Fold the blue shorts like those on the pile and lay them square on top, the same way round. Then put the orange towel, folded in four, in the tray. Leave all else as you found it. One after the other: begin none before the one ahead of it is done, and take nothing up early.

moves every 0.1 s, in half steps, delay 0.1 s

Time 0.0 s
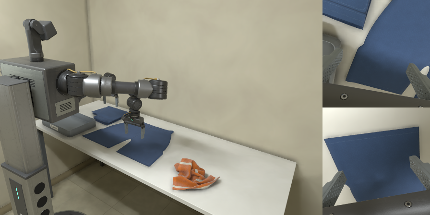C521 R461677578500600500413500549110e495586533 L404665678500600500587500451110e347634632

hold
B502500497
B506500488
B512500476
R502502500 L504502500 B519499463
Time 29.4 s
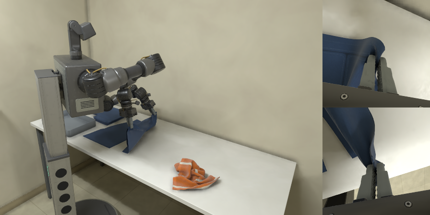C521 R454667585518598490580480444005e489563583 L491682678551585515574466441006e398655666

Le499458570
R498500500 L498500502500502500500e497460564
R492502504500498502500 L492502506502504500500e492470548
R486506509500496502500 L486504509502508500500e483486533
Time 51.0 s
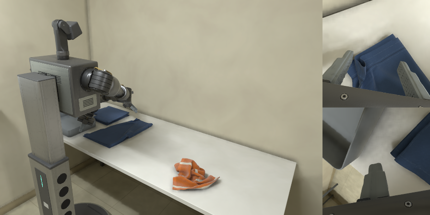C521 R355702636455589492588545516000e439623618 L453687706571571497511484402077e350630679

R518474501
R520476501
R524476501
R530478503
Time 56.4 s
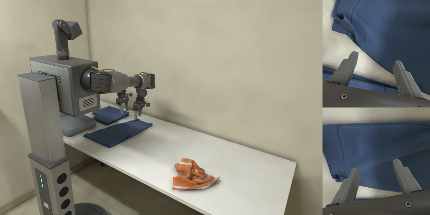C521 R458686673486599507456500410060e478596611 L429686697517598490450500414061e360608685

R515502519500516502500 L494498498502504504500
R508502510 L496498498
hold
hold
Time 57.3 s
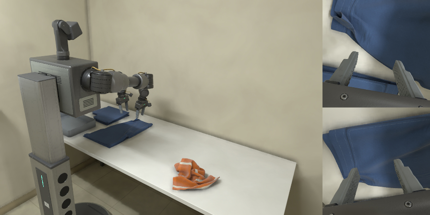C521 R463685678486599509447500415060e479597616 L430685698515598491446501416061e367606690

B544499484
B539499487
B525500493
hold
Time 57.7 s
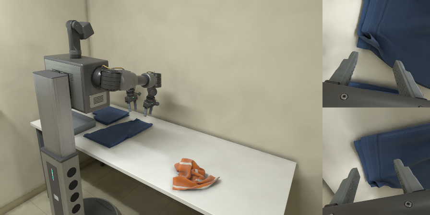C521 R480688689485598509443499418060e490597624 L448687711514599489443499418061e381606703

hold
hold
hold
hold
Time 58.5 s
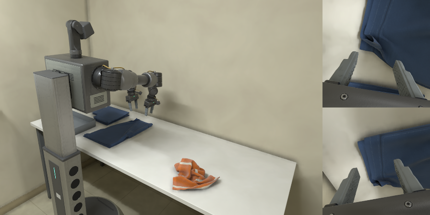C521 R479686688486599510443500418060e490597624 L447686710514598490443500418061e381606703

hold
hold
R500500498
hold
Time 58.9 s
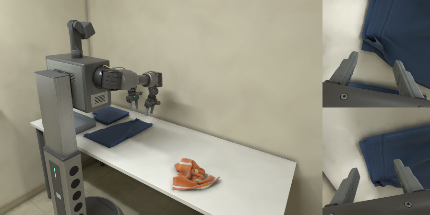C521 R479686688486599510443500418060e490597625 L447686710514598490443500418061e381606703

hold
hold
L498498498
hold
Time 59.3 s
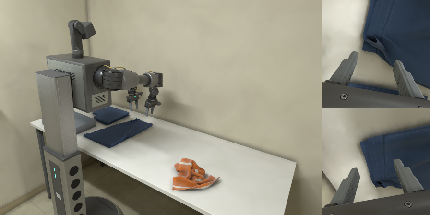C521 R479687689486599509443499418060e490597625 L447687711514598490443500418061e381606703

hold
hold
hold
R500498498 L502500494
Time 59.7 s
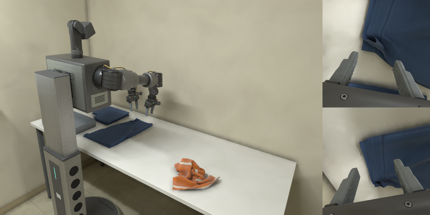C521 R479687689486599509443500418060e490597625 L447687711514598490443500418061e381606703

L507502486
R502498496502500502500 L513506479498500498500e506496498
R506502496 L515508475
R508502494502500502500 L517510471498500498500
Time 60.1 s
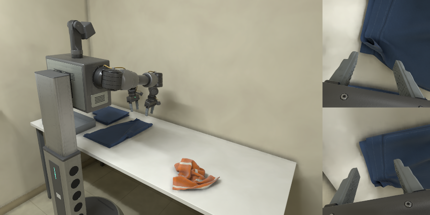C521 R479686688485598510443500418060e491597624 L448687709515598490443500418061e382606702

R504502496502500502500 L519512469498500498500
R502502494502500504500 L517516471498500498500
R502504494 L515516473498500496500
R504504496502500502500 L515518475
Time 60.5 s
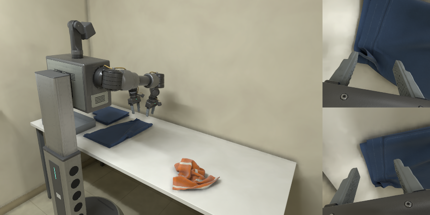C521 R481687687483598511443500418060e494598622 L452690702516598488443500418061e384608700

R502504496502500502500 L513520477498498496500
R502504496502500502500 L511520480
R502504494502500504500 L509520484498500498500
R500504496 L507520486498500498500
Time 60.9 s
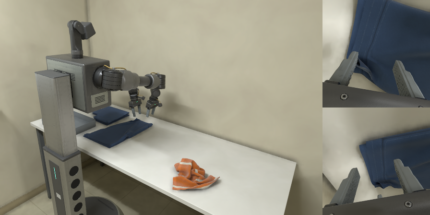C521 R481688686482598512443500418060e496599620 L455694697518597487443500418061e385612698

R500506496502500502500 L502524488498500498500
R500506496 L500526492
R500506496 L500530496
R500508496 L500532496
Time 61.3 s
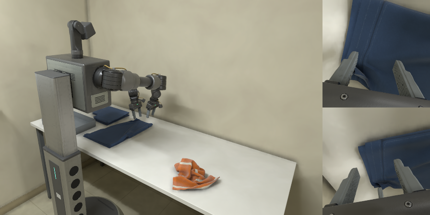C521 R481689685480597513443500418060e497600619 L456699695519597486443500418061e385614697

R500510494 L500534496
R500512494 L498534496
R500514494 L498532498
R498518496 L494524504502500500500
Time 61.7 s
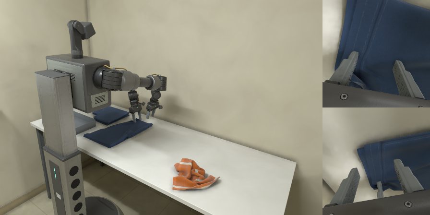C521 R481691685480597514443500418060e497601618 L455706695519597486443500418061e386618694

R496520498498500498500 L488518512502500502500
R494522500496500494500 L483514519504500504500
R492524504496500494500 L481508523504500506500
R490528504496500494500 L481504523504500506497
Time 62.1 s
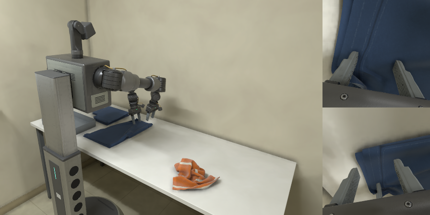C521 R481695684482598512443500418060e495604619 L454710697518598487443500418061e386619693

R490530504496500494500 L483500523504500506500
R488530506496500494500 L485500521506500506500
R490528508496500492500 L487500521506500506500
R490528506494500492500 L487500521506500508500
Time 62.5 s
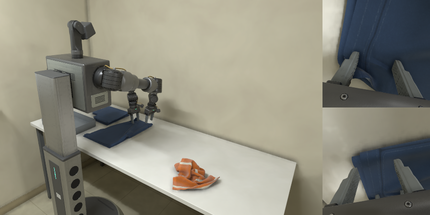C521 R479701685486599509443500418060e489607623 L450710701514599490443500418058e387618693

R490528506494500492500 L487500521506500508500
R492528506496500494500 L487500519506500508500
R494524506496500494500 L487500517504500506503
R496518504496500494500 L492500512504500504500
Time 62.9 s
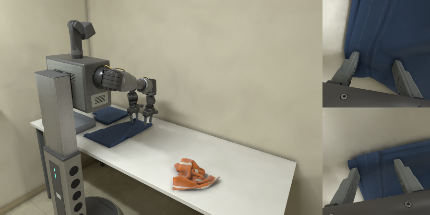C521 R477707686491599506443500418060e479610628 L448711706508599494443500418058e390616691

R496512502 L494500508502500504500
R498506500 L496500504502500502497
R500502500500500498500
hold
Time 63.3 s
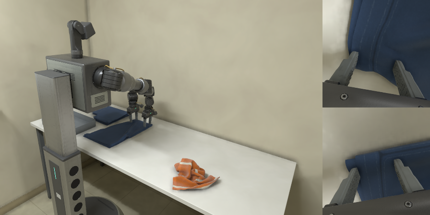C521 R476710687494600504443500418060e473612630 L446710708506600496443500418061e391616690

hold
L500500500
hold
hold
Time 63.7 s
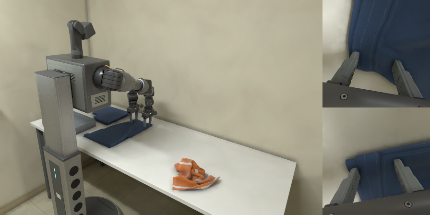C521 R476710687494600504443500418060e473612630 L446711708506600496443500418058e391616690

R500502500 L500502498500500500503
R498504498 L498504498
R498506498 L498506498
R498508498 L498506498
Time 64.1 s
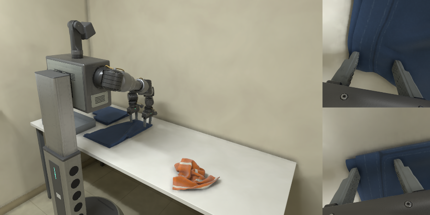C521 R476710687494600504443500418060e473612630 L446711708506600496443500418061e391616690

R498508498 L498506498500500500497
R500508498 L498506498
R500508500 L498508500
R500508500 L500508500
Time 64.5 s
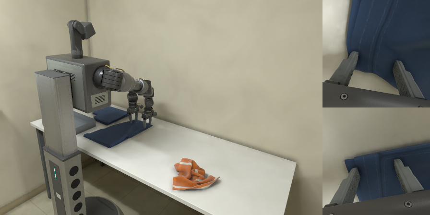C521 R476712686494600504443500418060e471614630 L446712707506600496443501418058e391617690

R500500500 L500500500
hold
hold
hold
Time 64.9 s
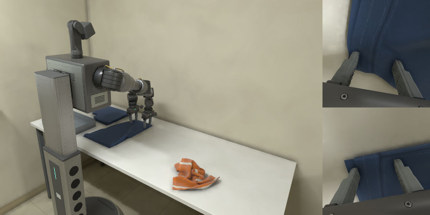C521 R476712686494600504443500418060e471614630 L446712708506600497443501418058e391617690

L500500500500500500503
hold
hold
R500502500 L500502500498500502500
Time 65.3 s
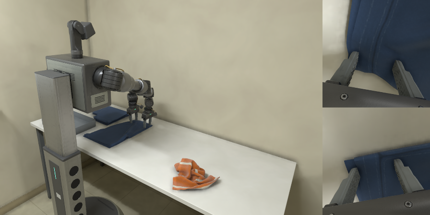C521 R476712686494600504443500418060e471614630 L446712708506600497443501418061e391617690

R500504500 L498504500
hold
R500504500
L500506500
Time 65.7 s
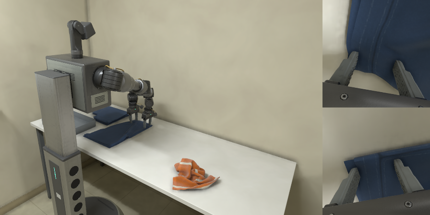C521 R476712686494600504443500418060e471614631 L446712708506600496443500418061e392617689

R500506500500502502494 L500506498498500500493
R498506498
R498504496500500500490 L496506496500500502490
R496504496498500500500 L496506494
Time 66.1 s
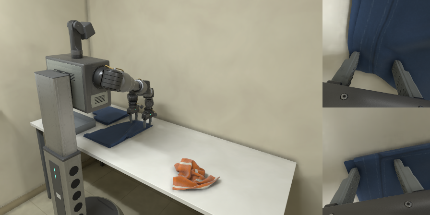C521 R476712686494600505443500418053e472614630 L446712707506600496443500418051e392617689

R498506496498500500494 L494506494498500502493
R496506494 L494506494
R496506492500500502495 L494506494498500500496
R496504492 L494506494
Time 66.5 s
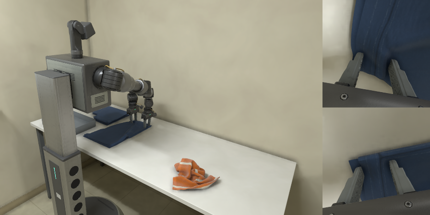C521 R475712686495600504443500418045e472614630 L446712707505600496443500418045e392617689

R498506494498500500495 L494506494500500502494
R498506494498500500500 L494506494
R496506494498500500494 L494506492498500500495
R496506492 L494506494
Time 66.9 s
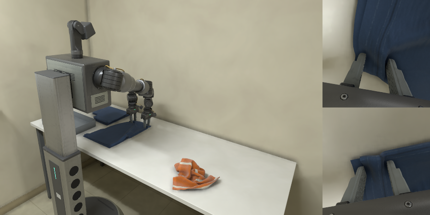C521 R474712685494600504443500418032e475614629 L445712706506600497443500418032e389618691

R498506494500500500494 L494506494498500502494
R498506494 L494506494
R498506494500500502494 L496506494498500502494
R498506492 L496506494
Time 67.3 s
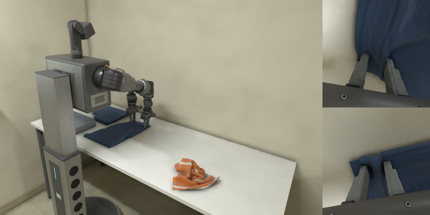C521 R474712684494600504443500418023e477614628 L444712705505600496443500418023e388618692

R498506494498500500494 L494506494498500500494
R498506494 L494506494
R496508494498500500493 L496506494500500500494
R496506492 L496506494
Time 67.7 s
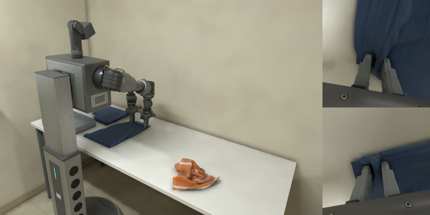C521 R473712683494600504443500418015e478614627 L444712704506600496443500418014e386619693

R498506492500500502493 L496506494498500502493
R498506492500500500493 L494506492498500502493
R496508490498500500494 L494506492498500502495
R496506492498500500494 L494506494498500500495
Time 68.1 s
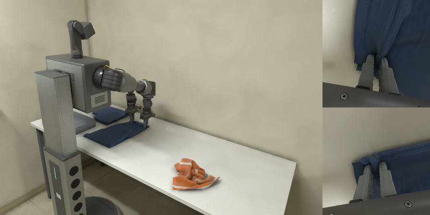C521 R472712682494600505443501418012e480614626 L443712703506600496443500418008e385619694

R498506494498500502494
L496508498
L496508498500500502500
hold
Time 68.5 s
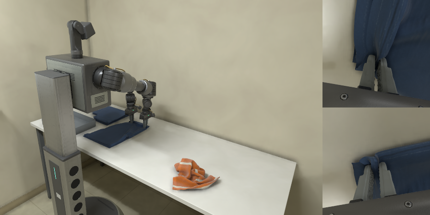C521 R472712682494600504443500418012e480614626 L443712702506600496443500418007e384619694

L496506500
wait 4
R502502496 L498500500
R502494496 L496494500
R504484496 L496484498
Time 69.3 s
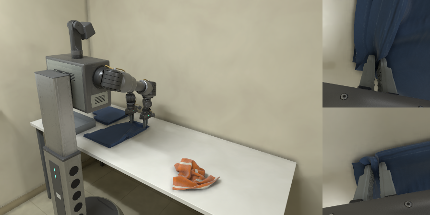C521 R472712682494600504443500418011e481613626 L443712702506600496443500418006e384619695

R504476496500502498500 L496474498500500502490
R504468496504502496500 L498466498502500498500
R502462498506500496500 L496462498506500494500
R502460496510500496500 L496462498508502492500
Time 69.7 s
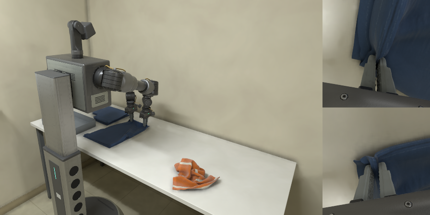C521 R472708681495600505443501418011e485611624 L442707702506600496443500418004e382617697

R500462496512500494500 L496462498508502490500
R500464494512500494500 L496464496508500490500
R500468494510500496500 L496468496508500492500
R500474494508500496500 L496474496506500494500
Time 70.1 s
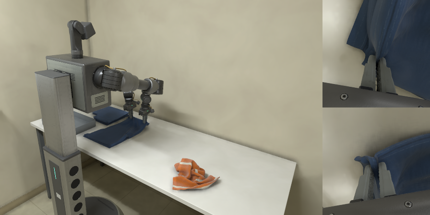C521 R471699680498599513443510418011e494607618 L442699701513599503443510418004e374615703

R500480496506500496500 L496482498504500496500e485486513
Le492488510
R502496498
hold
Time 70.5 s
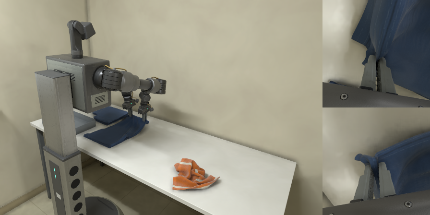C521 R471696680499599517443514419011e496606617 L441696700515599505443513419004e373614705

hold
hold
hold
R504506500498500500500 L500506502
R506514502496500502500 L502514504496500504500
